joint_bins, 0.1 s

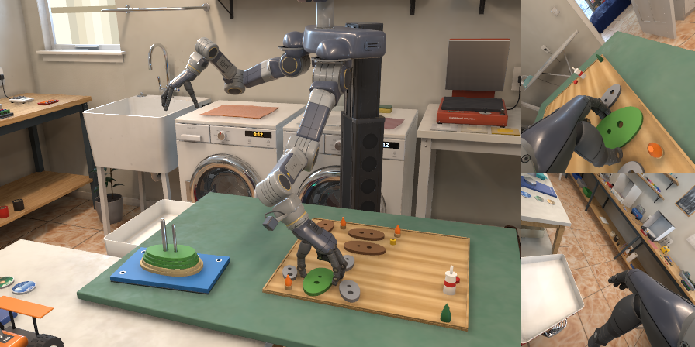R joints 39 75 -59 100 49 -97 43, 541 -175 278, 0 0 -100, 100 0 0, 96, tips 15 -12 123, 21 106 124, 4 106 125, -13 107 122, -28 104 102. L joints 51 56 17 32 -52 -86 87, 293 726 20, -2 -3 -100, 82 -57 0, 63, tips 15 -9 124, 24 -87 125, 6 -87 125, -10 -40 64, -21 -39 58. Torso joints 596. Base. Camera 640 1748 657, -19 -93 -33, -98 21 -3

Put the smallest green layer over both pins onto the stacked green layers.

128 128 128 128 128 128 128 255 128 128 128 128 128 128 128 128 128 128 128 128 128 128 128 127 128 128 132 128 125 125 125 128 128 128 128 128 128 128 128 128 128 128 127 128 127 127 128 128 128 128
